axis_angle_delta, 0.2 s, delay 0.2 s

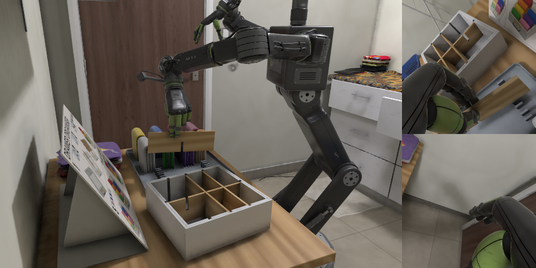R 364 -189 425, 0 0 -100, 100 0 0, 96, tips 15 -12 123, 21 106 124, 4 106 125, -13 107 122, -28 104 102. L 527 334 161, 1 -4 -100, 22 -98 4, 1, tips 15 -38 124, 23 -54 125, 7 -54 125, -10 -42 56, -22 -41 51. Base. Camera 507 1311 488, -7 -94 -32, -100 7 0

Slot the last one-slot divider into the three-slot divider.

right position: 0.0 0.2 0.0; rotation: -0.46 -0.89 -0.03 0.1
left position: -0.5 5.3 1.7; rotation: 0.15 0.06 -0.99 16.3; gripper: 0.0; thumb: 0.2 -1.6 -0.6; index: -0.1 0.7 -0.2; middle: -0.1 0.7 -0.3; ring: 0.0 0.0 0.0; little: 0.0 0.0 0.0
